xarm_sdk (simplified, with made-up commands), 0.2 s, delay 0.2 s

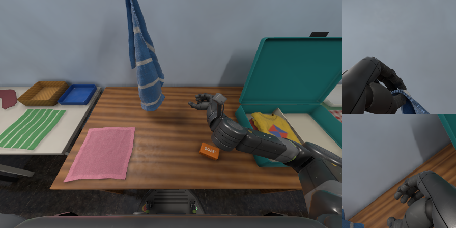R 459 -104 232, 64 64 -42, 71 -71 0, 35, tips 15 22 124, 21 71 125, 4 72 125, -13 73 122, -28 74 109. L 578 124 568, 68 -43 -60, -52 31 -80, 0, tips 16 -41 123, 21 -56 125, 4 -54 124, -13 -51 122, -28 -53 109. Base. Head 0 48. Camera 101 0 588, 62 0 -78, 0 -100 0
right.set_servo_cartesian([458.6, -103.6, 231.6, 179.7, -65.1, 45.3])
right.set_gripper_position(307)
right.move_thumb(14.9, 22.1, 124.3)
right.move_index(21.0, 71.4, 125.1)
right.move_middle(4.0, 72.0, 125.2)
right.move_ring(-12.5, 72.6, 121.7)
right.move_little(-28.1, 74.4, 109.2)
left.set_servo_cartesian([578.0, 124.1, 568.4, -127.0, -0.7, -121.9])
left.set_gripper_position(0)
left.move_thumb(15.9, -41.1, 122.7)
left.move_index(20.7, -55.6, 125.0)
left.move_middle(3.9, -53.7, 123.8)
left.move_ring(-12.7, -51.4, 121.6)
left.move_little(-27.8, -53.4, 109.5)
base.move(0.0, 0.0, 0.0)
head.move(0.0, 48.0)

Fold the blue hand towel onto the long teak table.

right.set_servo_cartesian([459.1, -103.2, 231.5, 179.7, -65.0, 45.2])
right.set_gripper_position(312)
right.move_thumb(15.1, 21.9, 124.3)
right.move_index(21.1, 72.0, 125.1)
right.move_middle(4.1, 71.9, 125.3)
right.move_ring(-12.6, 72.5, 121.7)
right.move_little(-27.9, 75.0, 109.2)
left.set_servo_cartesian([578.6, 122.2, 572.4, -127.3, -0.8, -109.8])
left.move_thumb(16.2, -51.6, 118.6)
left.move_index(20.6, -47.9, 122.2)
left.move_middle(4.1, -52.6, 123.2)
left.move_little(-27.7, -53.3, 109.5)
base.move(0.0, -0.2, 0.0)
